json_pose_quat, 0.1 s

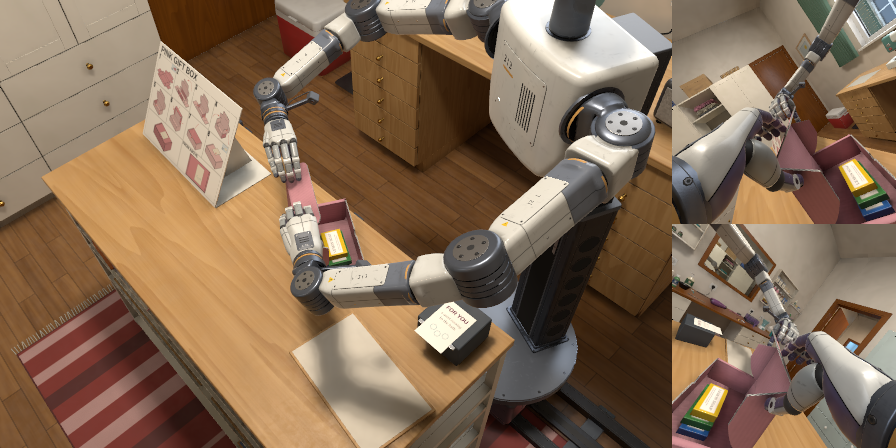R 569 -189 1062, 5 66 -75, 11 74 67, 72, tips 15 2 124, 21 89 126, 4 89 125, -13 90 122, -27 92 108. L 589 -13 1062, -10 -66 -75, 6 74 -67, 73, tips 16 -2 124, 21 -90 126, 4 -89 125, -12 -90 122, -28 -89 109. Base. Camera 732 832 2092, -15 -62 -77, -95 32 -7
{"right": {"position": [0.569, -0.189, 1.062], "rotation": [0.006, 0.060, 0.932, 0.357], "gripper": 0.072, "thumb": [0.015, 0.002, 0.124], "index": [0.021, 0.089, 0.126], "middle": [0.004, 0.089, 0.125], "ring": [-0.013, 0.090, 0.122], "little": [-0.027, 0.092, 0.108]}, "left": {"position": [0.589, -0.013, 1.062], "rotation": [0.037, -0.048, -0.933, 0.355], "gripper": 0.073, "thumb": [0.016, -0.002, 0.124], "index": [0.021, -0.090, 0.126], "middle": [0.004, -0.089, 0.125], "ring": [-0.012, -0.090, 0.122], "little": [-0.028, -0.089, 0.109]}, "base": [0.000, 0.000, 0.000]}

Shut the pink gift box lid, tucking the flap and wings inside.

{"right": {"position": [0.565, -0.182, 1.053], "rotation": [0.021, 0.055, 0.932, 0.359], "gripper": 0.069, "thumb": [0.015, 0.004, 0.124]}, "left": {"position": [0.583, -0.020, 1.053], "rotation": [0.024, -0.053, -0.932, 0.357], "gripper": 0.070, "thumb": [0.015, -0.004, 0.125], "index": [0.021, -0.089, 0.126], "middle": [0.004, -0.090, 0.125]}}
